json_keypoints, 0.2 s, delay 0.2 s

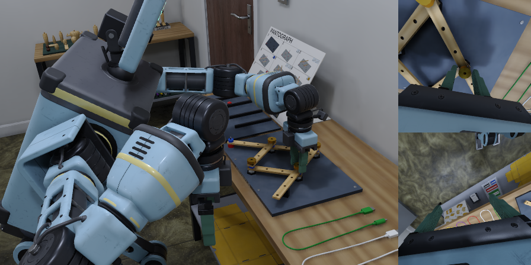R 349 -384 231, 0 -1 -100, 0 100 -1, 110. L 594 36 57, 0 0 -100, 33 -94 0, 36. Base. Camera 386 -995 744, -6 88 -48, 100 3 -8
{"right": {"points": [348.9, -383.2, 350.6, 349.2, -448.8, 230.9, 349.2, -318.8, 230.2]}, "left": {"points": [594.2, 36.3, 176.7, 603.5, 9.7, 56.7, 585.2, 62.4, 56.6]}, "base": [0.0, 0.0, 0.000]}

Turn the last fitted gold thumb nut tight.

{"right": {"points": [348.8, -383.1, 350.6, 349.1, -448.7, 231.0, 349.1, -318.7, 230.3]}, "left": {"points": [593.6, 35.6, 177.1, 620.9, 26.0, 57.4, 568.7, 45.7, 56.9]}, "base": [0.0, 0.1, 0.000]}
